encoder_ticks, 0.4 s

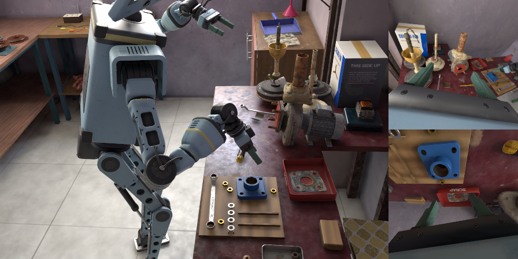R joints 10 52 -1 132 29 -88 38, 405 -408 906, 50 -20 -84, 16 98 -13, 74. L joints 65 55 -28 130 -109 57 14, 491 166 1180, 64 -67 -38, -72 -69 0, 90. Torso joints 472. Base. Camera -49 -1456 1773, 18 82 -55, 97 -25 -6
2163,2640,2041,3553,2373,1042,2475,74,2789,2672,1728,3522,802,2702,2211,90,472,0,0,2048

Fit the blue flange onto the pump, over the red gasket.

2054,2616,2157,3513,2465,1078,2485,74,2790,2672,1727,3522,802,2703,2211,90,472,0,0,2048
